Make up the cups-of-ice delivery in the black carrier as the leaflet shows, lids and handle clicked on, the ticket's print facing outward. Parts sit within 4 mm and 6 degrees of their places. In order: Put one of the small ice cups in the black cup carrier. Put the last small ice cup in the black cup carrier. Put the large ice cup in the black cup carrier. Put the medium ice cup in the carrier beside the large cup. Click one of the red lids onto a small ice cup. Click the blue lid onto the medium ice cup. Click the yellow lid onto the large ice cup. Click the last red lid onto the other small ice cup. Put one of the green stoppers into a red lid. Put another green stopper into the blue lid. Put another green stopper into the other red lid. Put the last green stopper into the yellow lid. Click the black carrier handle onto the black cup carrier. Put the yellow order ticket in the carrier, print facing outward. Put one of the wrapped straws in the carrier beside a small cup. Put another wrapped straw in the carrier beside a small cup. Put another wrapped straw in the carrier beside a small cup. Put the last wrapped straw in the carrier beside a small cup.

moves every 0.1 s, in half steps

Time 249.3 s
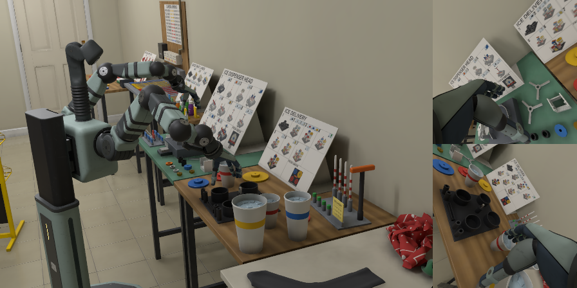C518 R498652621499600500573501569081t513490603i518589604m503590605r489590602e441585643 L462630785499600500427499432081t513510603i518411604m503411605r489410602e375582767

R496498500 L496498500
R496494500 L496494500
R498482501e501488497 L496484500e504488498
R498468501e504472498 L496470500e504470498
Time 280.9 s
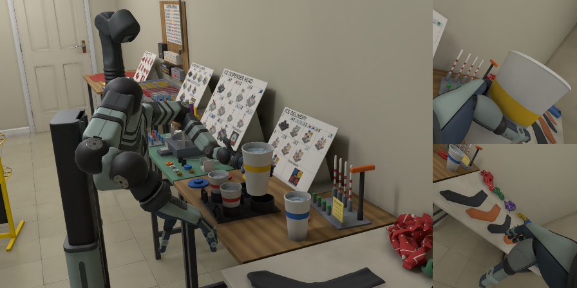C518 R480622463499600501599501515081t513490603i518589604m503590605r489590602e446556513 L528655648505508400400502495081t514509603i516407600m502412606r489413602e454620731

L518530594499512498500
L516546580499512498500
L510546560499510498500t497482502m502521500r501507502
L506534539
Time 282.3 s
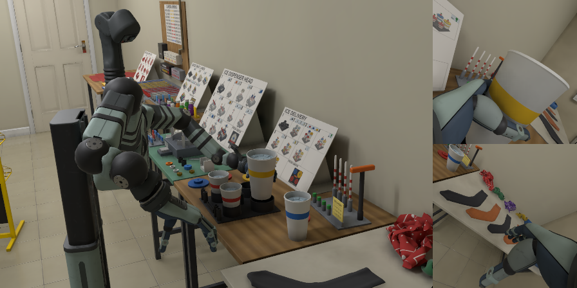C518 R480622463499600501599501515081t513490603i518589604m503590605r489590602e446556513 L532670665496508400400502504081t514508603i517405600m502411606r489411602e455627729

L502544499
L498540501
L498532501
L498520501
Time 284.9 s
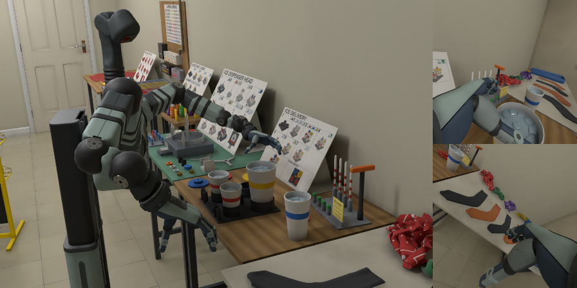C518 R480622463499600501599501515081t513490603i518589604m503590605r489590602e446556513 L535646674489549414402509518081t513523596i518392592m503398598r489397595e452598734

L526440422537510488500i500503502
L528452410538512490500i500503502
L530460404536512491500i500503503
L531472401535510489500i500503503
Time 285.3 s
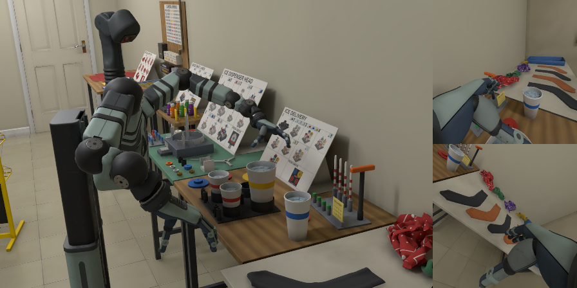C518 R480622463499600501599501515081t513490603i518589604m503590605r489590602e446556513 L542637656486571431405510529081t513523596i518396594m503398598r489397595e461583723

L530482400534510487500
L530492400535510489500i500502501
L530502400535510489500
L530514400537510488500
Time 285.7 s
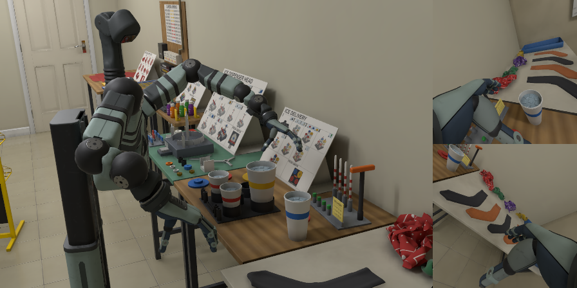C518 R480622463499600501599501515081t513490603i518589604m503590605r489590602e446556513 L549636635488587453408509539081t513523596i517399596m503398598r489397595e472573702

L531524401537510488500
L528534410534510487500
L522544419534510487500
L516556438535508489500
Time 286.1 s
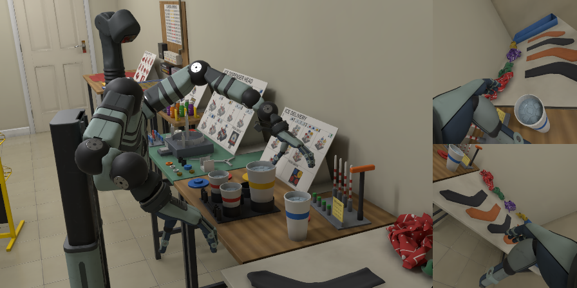C518 R480623463499600501599501515081t513490603i518589604m503590605r489590602e446555513 L555643616493597478412505548081t513523596i517399596m503398598r489397595e480572677

L509564455533508490500
L504558473525508492500
L501548488519506493500
L499530498511502495500
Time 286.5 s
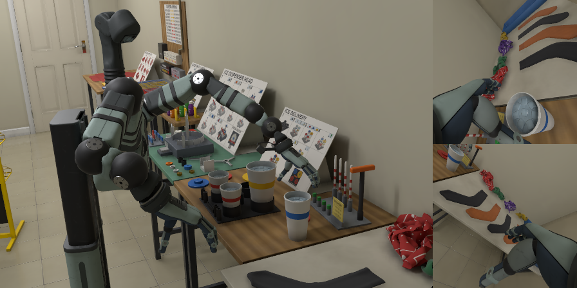C518 R480623463499600501599501515081t513490603i518589604m503590605r489590602e446555514 L557655610498600496415500553081t513523596i517399596m503398598r489397595e483578662

L496516502505502497500
L497506504
hold
hold
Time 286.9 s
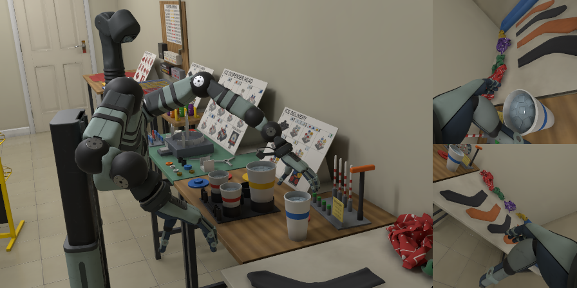C518 R480622463499600501599501515081t513490603i518589604m503590605r489590602e446555514 L557658610499600500416499554081t513523596i517399596m503398598r489397595e483579660

hold
L496520502t500497503i500502502m500504503r500504503
L496540504499500498500t500496503i500504503r500505503
L496546504i500502502m500502501e513534504
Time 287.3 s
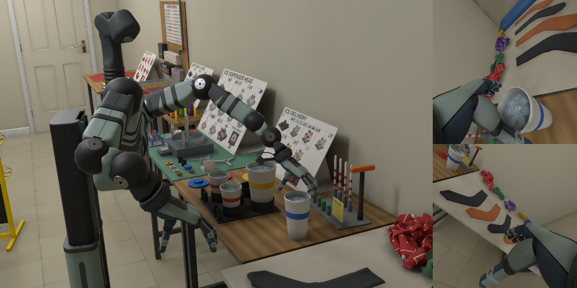C518 R480622463499600501599501515081t513490603i518589604m503590605r489590602e446555514 L557664610500600500416500554081t512520598i517401598m503401600r489401597e484581660

L497536504t500493502i500504501m500502500
L499524503t500501499i500502501m500501500
L496512502t500499500i500502501
Lt500492503i500507503m500504501
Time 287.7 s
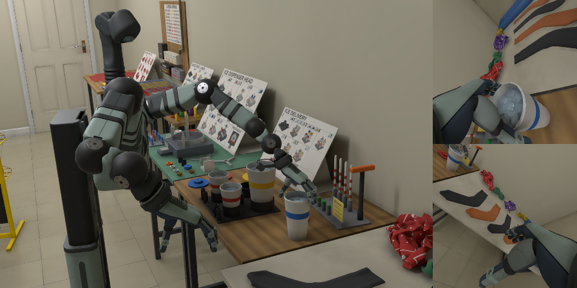C518 R480622463499600501599501515081t513490603i518589604m503590605r489590602e446555514 L557669610500600500416500554081t513518599i517404600m503402600r489402597e486585661

L496500502t501478506i500513505m500507502
Lt500501500i500499500m500499500
Lt500509497i500493498m500497500
Lt500513496i500494498m500498501r500501501
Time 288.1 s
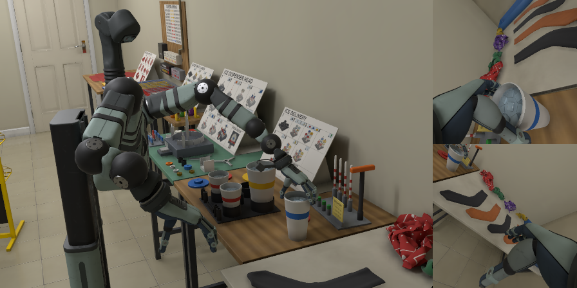C518 R480622463499600501599501515081t513490603i518589604m503590605r489590602e446555514 L557669610500600500416500554081t513515600i517404601m503403601r489402598e486585661

L499500503t500506498m500504503r500505503
L499502503502498499500t500502499m500508504r500508504
Lm500510503r500510504
L496500502500500500500m500511502r500511502
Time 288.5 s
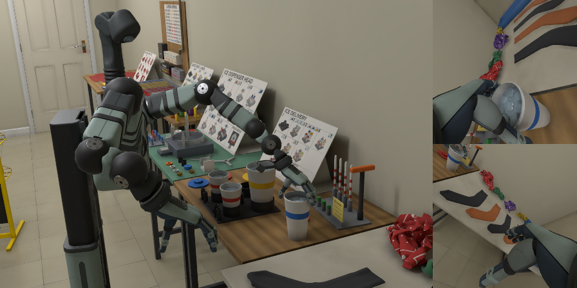C518 R480622463499600501599501515081t513490603i518589604m503590605r489590602e446555514 L557669610500600501415500553081t513518599i517403600m503412605r489411602e486586660

Lm500511501r500507501
Lt500499501i500502501m500501500r500502500
Lt500488504i500508503m500501500
Lt500476506i500515505m500504501
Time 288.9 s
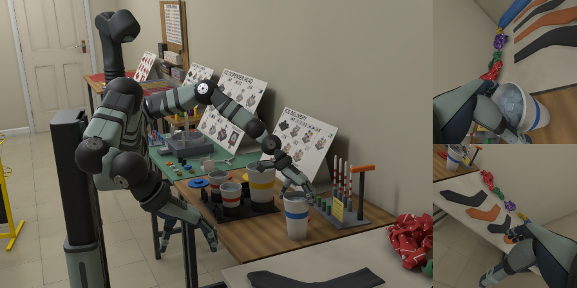C518 R480622463499600501599501515081t513490603i518589604m503590605r489590602e446555514 L557669610500600500415500553081t513512602i517408602m503416605r489415602e486586661

Lt501469505i500518505m500509501
Li500514503m500510500
Lt501475502i499516503m500513499r500502500
hold
L497494504
L497470504m501512500
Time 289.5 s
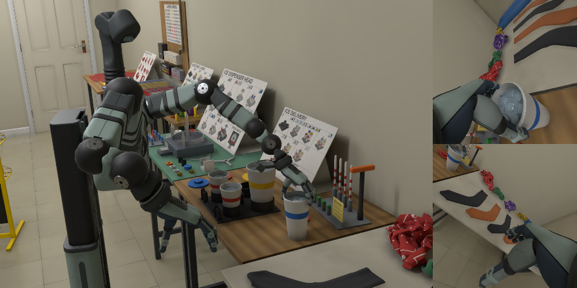C518 R480622463499600501599501515081t513490603i518589604m503590605r489590602e446555514 L557669610500600501416499553080t513507603i517412603m503417605r489417602e486585661

L500442513
L508444547
L514462585
L519478609t499476502
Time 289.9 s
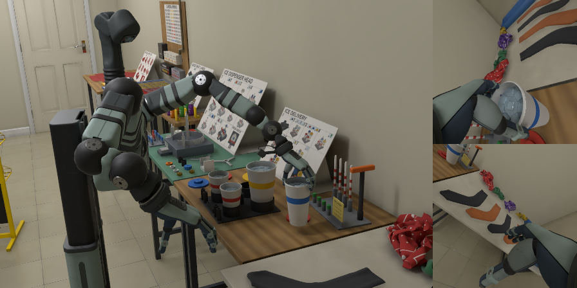C518 R480622463499600501599501515081t513490603i518589604m503590605r489590602e446555514 L560659622500600500415500553081t514506604i517411603m503415606r489417602e484579667

L521484613
L522488610
L520486606
L520486606t498476501m501514500
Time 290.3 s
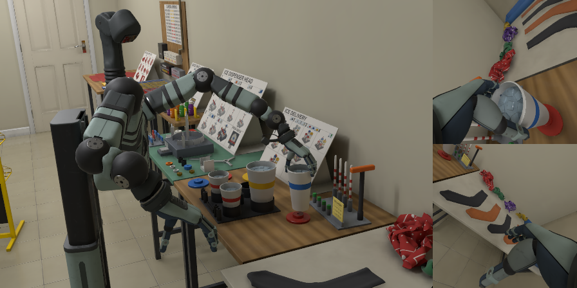C518 R480622463499600501599501515081t513490603i518589604m503590605r489590602e446555513 L565657646500600500415500553081t513507604i517411603m503415606r489417602e483578680

L519486609
L516486611
L507486611
L490484608
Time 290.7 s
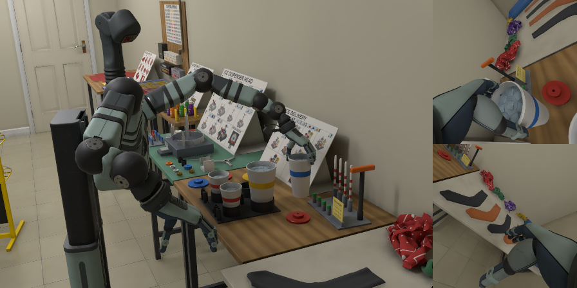C518 R480622463499600501599501515081t513490603i518589604m503590605r489590602e445555513 L568655669500600500416500554081t513505604i518410602m503414606r489417602e481580691

L470484605i500519504m501516499
L446484592
L425484578e447464567
L407486560
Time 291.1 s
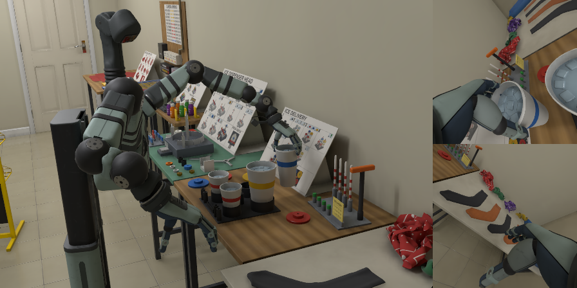C518 R480622463499600501599501515081t513490603i518589604m503590605r489590602e445555513 L556652687501600500415500553081t513505604i519410602m504414605r489417602e472575704

L398488547
L394490538t499479501i498519504m500516500
L393490532
L395490528
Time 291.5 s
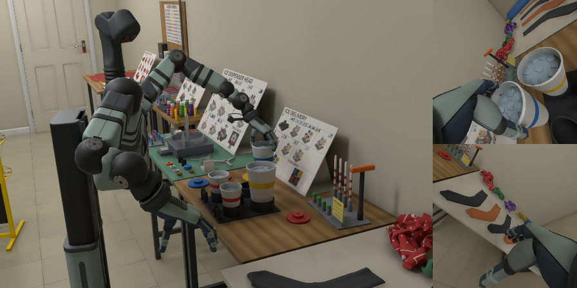C518 R480622463499600501599501515081t513490603i518589604m503590605r489590602e445556513 L534650695501600501415500553081t513505604i518410602m503414605r489417602e455565716

L405492526
L431504519
L459516512
L483516506
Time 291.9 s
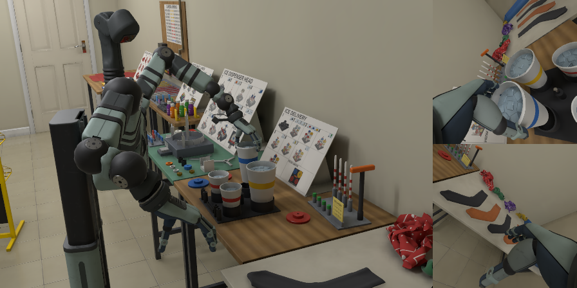C518 R480622463499600501599501515081t513490603i518589604m503590605r489590602e446556513 L521652699501600501415500553081t513505604i518410602m503414605r489417602e444563721

L495510503
hold
hold
hold
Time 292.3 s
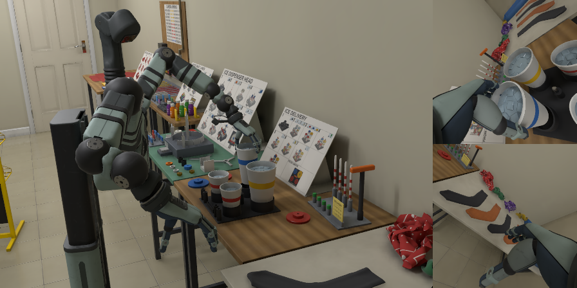C518 R480622463499600501599501515081t513490603i518589604m503590605r489590602e446556513 L521653699500600501415500553081t513505604i518410602m503414605r489417602e444563722

hold
L500518504499500503500
L502540508501500506500e525526505
L499550507e527530509
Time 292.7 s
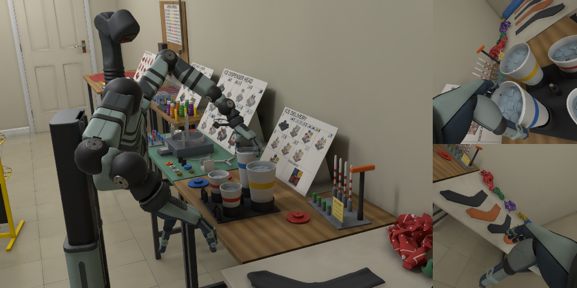C518 R480623463499600501599501515081t513490603i518589604m503590605r489590602e446556513 L522659700497600501416497553081t513505604i518410602m503414605r489417602e447566722

L499546503e522526507
L496536502t499480501i499520504m501517500r500501500e520522503
L496528502
L497516499
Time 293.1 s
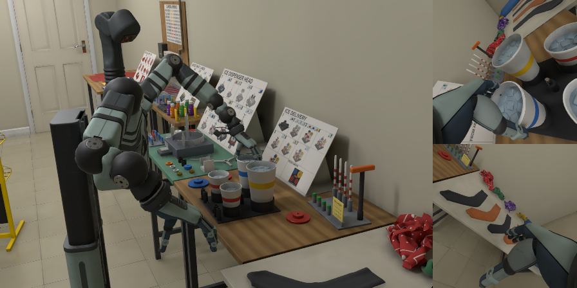C518 R480622463499600501599501515081t513490603i518589604m503590605r489590602e446556513 L522667700497600501416497553081t513505604i518410602m503414605r489417602e450570724

L497508499r501505501
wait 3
Lt498486502i499515504m501513501r500502500
Lt499495501i500505502m500504501r500501500
Lt500500501i500499500m500499500r500499500
Lt500499501
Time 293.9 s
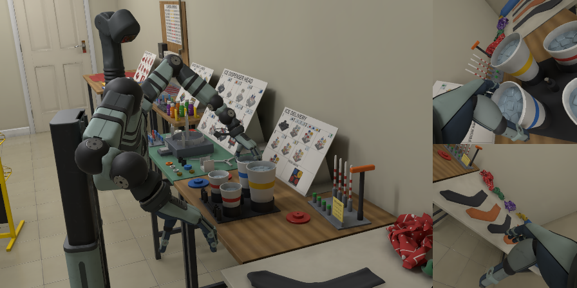C518 R480622463499600501599501515081t513490603i518589604m503590605r489590602e446556513 L522667700498600501416497553081t513508603i518409602m503414606r489418602e451571724

Lt500498501i500500499m500499500r500499500
L498492501i500500499m500499500r500498500
L498466501t501498500i500498498m500497499r500496500
L496438506t501503499i500492495m500493497r500490498
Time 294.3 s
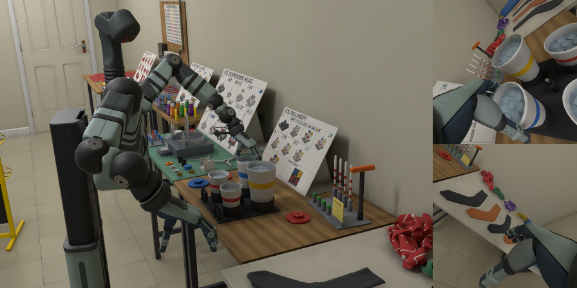C518 R480622463499600501599501515081t513490603i518589604m503590605r489590602e446556513 L522664700497600501415497553081t513509604i518407601m503411605r489415603e450569723

L484432526t500509496i500490495m500492496r500488496
L470444551499500498500i500493496m500495497
L457476578i500498499
L450506595t500501499
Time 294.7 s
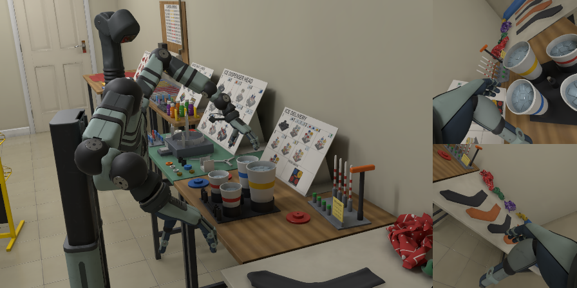C518 R480623463499600501599501515081t513490603i518589604m503590605r489590602e446556513 L516653709499600501415498553081t513517600i518398596m503404602r489404599e438565726

L449530598i500502501
L451542594i500502502
L452556587499500498500i500503502
L456566581i500503502
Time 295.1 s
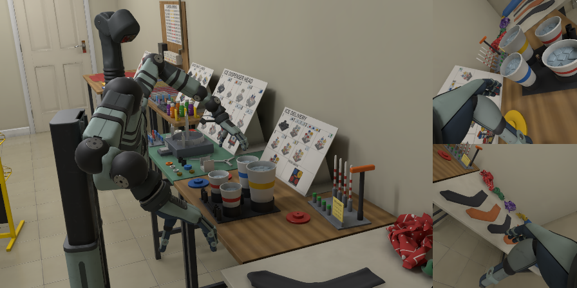C518 R480622464499600501599501515081t513490603i518589604m503590605r489590602e446556513 L507660727499600500415499553081t513517600i518399597m503404601r489404599e431571733

L457576575i500503502
L460580572500500500500i500503502e492562529
L461578569
L465574563
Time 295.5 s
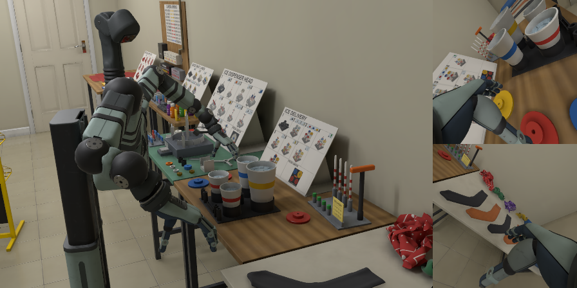C518 R480622463499600501599501515081t513490603i518589604m503590605r489590602e446556513 L498678745499600499416500554081t513517600i518404600m503404601r489403599e429584739

L475560544
L487544522
L495526507
L498512501
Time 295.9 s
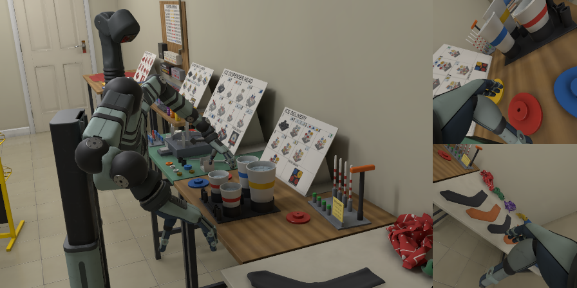C518 R480622464499600501599501515081t513490603i518589604m503590605r489590602e446556513 L494689751499600499416500554081t513517600i518404600m503404601r489404599e431592741

L500502500
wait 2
L497500499
hold
L498500496
hold
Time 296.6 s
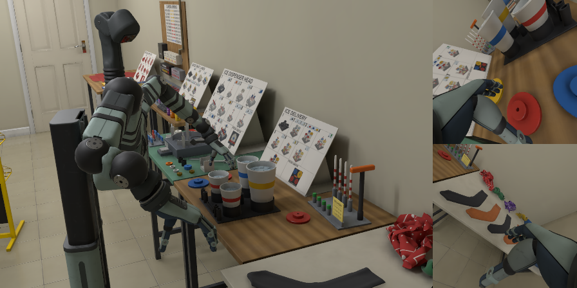C518 R480622464499600501599501515081t513490603i518589604m503590605r489590602e446556513 L495690751499600500416500553081t513517600i518404600m503404601r489404599e431593741

hold
hold
L500522500499500498500t500497502i500503502m500503502r501504502
L500542500t500494503i500506504m500506504r501507504
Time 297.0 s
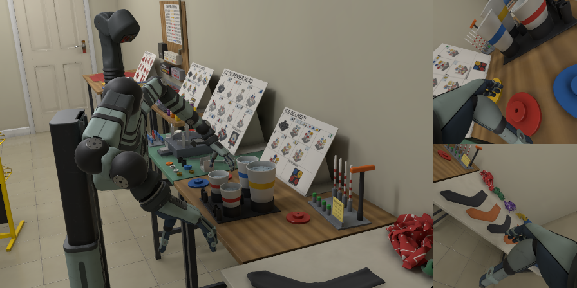C518 R480622463499600501599501515081t513490603i518589604m503590605r489590602e446556513 L495693751500600499416500554081t513516601i518405601m503405602r489405600e431594741

L498540501t500491504i500509505m500510504r500510503
L500522500502500499500t500489503i500511503m500511502r500511502
Lt500488502i500511502m500511500r500511500
L497500499i500510501m500511500r500511500
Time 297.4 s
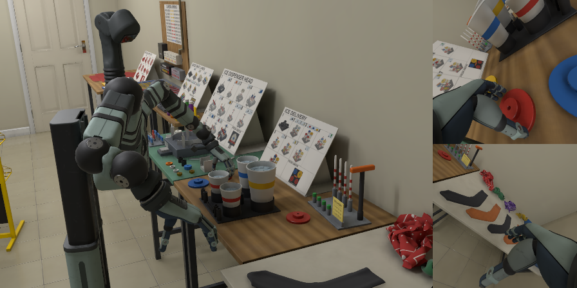C518 R480622464499600501599501515081t513490603i518589604m503590605r489590602e446556513 L495697751500600500416500554072t513503605i518418605m503418605r490419602e433598741

Lt500497500i500509500m500511500r500511500
Lt500499500i500505500m500505500r500505500
Lt500496500i500504500m500505500r500504500
Lt500495500i500504500
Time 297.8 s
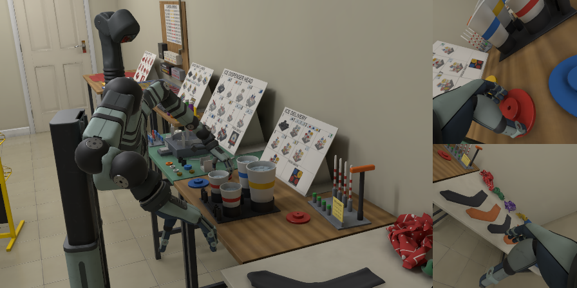C518 R480622464499600501599501515081t513490603i518589604m503590605r489590602e446556513 L495697751500600500416500554060t513499605i518426606m503427605r490427602e433598741

Lt500495500
Lt500495500i500502500
Lt500496500i500502500m500502500
Lt500486500i500507500m500504500
L500498500t500499500i499500500m501500500
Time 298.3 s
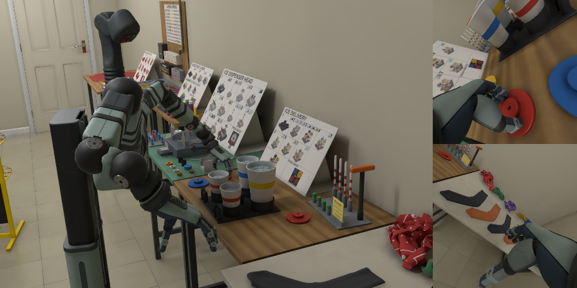C518 R480622464499600501599501515081t513490603i518589604m503590605r489590602e446556513 L495697751500600500416500554045t513488605i518432606m503431605r490428602e433598741

Li500498500m500498500
hold
hold
L497502499t500496500i500504500m500504500r500504500
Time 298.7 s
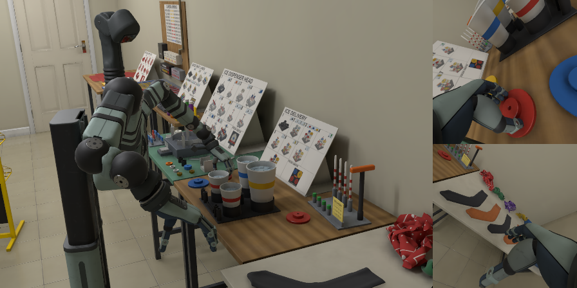C518 R480622464499600501599501515081t513490603i518589604m503590605r489590602e446556513 L495697751500600500416500554052t513492605i518429605m503428605r490428602e433598741

L497504499t500492500i500508500m500508500r500507500
Lt500489500i500511500m500511500r500510500
Lt500489500i500511500m500512500r500511500
Lt500494499i500504499m500502499r500507500
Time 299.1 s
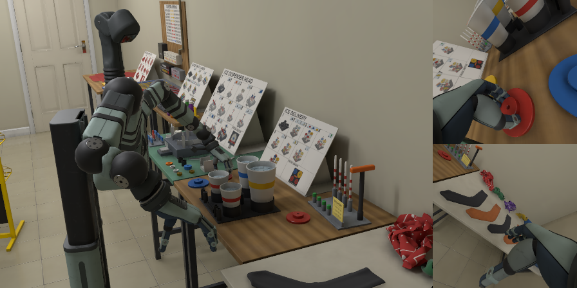C518 R480622464499600501599501515081t513490603i518589604m503590605r489590602e446556513 L495698751500600500416500554034t513485605i518439606m503438606r490440602e434599741

Lt501484496i500507498m500503498
Lt502474492i499512496m500505497
Lt502474492i499514497m500507498
Lt502474492i499518496m501511498r500501500
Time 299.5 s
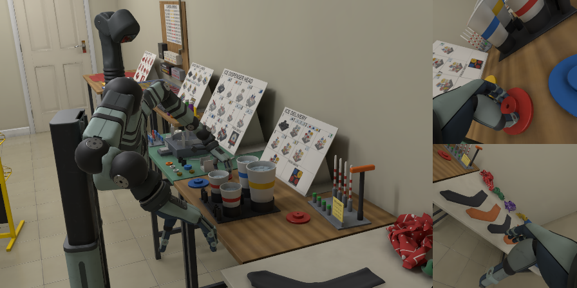C518 R480622464499600501599501515081t513490603i518589604m503590605r489590602e446556513 L495698751500600500416500554031t513481604i517438605m503437605r490441602e434599741

Lt502474491i500518495m501511497r500503500
Lt502473491i500519495m501512497
Lt502472490
L496496497500502500500i499519495r500501500
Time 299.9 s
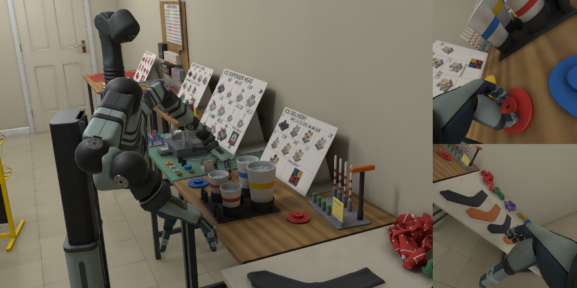C518 R480622464499600501599501515081t513490603i518589604m503590605r489590602e446556513 L495698751500600500416500554030t513481604i518439605m503438605r490444602e434599741

L496476484500506500500
L497456468499512498500
L496442444499518498500
L493438425500522500500
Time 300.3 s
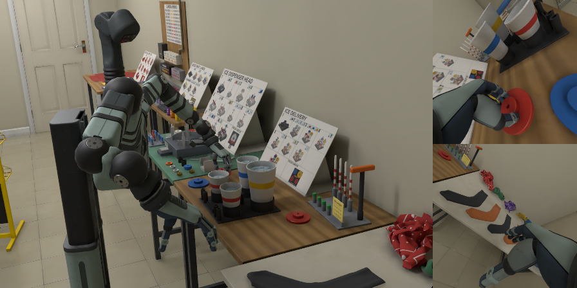C518 R480622464499600501599501515081t513490603i518589604m503590605r489590602e446556513 L495688742501600500421501562030t513481604i518439606m503438605r490444602e432591740

L493434416500526500500e495434482
L493436416500528500500e496438479
L493436416498528501500e499440476
L492438417499526503500e502442472
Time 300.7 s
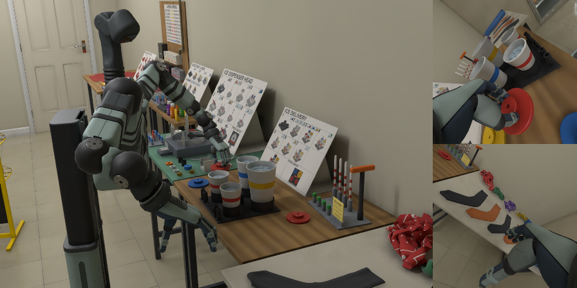C518 R480622463499600501599501514081t513490603i518589604m503590605r489590602e446556513 L494675724501600500435501576030t513481604i518439606m503438605r490444602e431578736

L493436416500526500500
L494436418500526500500
L493438416500526500500
L493444416498528501500
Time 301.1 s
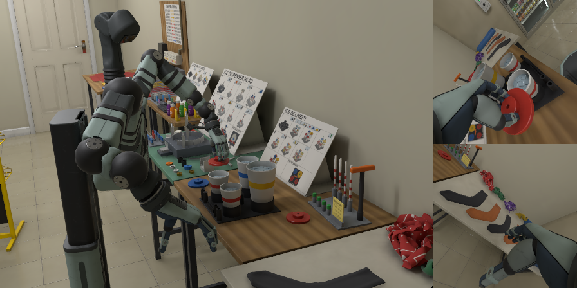C518 R480622463499600501599501515081t513490603i518589604m503590605r489590602e446556513 L492662706500600500451500587030t513481604i518439606m503438605r490444602e431566729

L493466416498528501500
L493492420500528500500
L494512440500522500500
L497520463497514499500
